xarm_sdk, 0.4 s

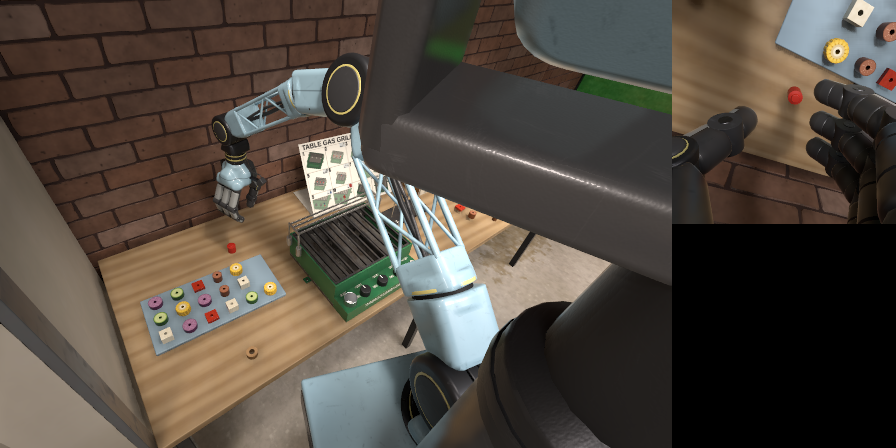R 801 298 215, -3 1 -100, -65 76 3, 47, tips 0 -37 176, 30 34 178, 0 34 178, -30 34 178. Base. Camera -72 294 947, 69 -26 -68, -27 -96 9
arm.set_servo_cartesian([801.1, 298.3, 214.9, 178.5, -0.7, -139.4])
arm.set_gripper_position(264)
arm.move_thumb(0.0, -36.5, 176.1)
arm.move_index(30.3, 34.1, 178.2)
arm.move_middle(0.0, 34.1, 178.3)
arm.move_ring(-30.3, 34.0, 178.3)
base.move(0.0, 0.0, 0.0)

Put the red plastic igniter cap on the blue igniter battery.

arm.set_servo_cartesian([821.6, 349.8, 132.6, 178.9, -0.1, -139.9])
arm.move_thumb(0.0, -36.7, 176.0)
arm.move_index(30.3, 34.4, 178.3)
arm.move_middle(0.0, 34.4, 178.4)
arm.move_ring(-30.3, 34.3, 178.3)
base.move(-0.1, 0.0, 0.0)
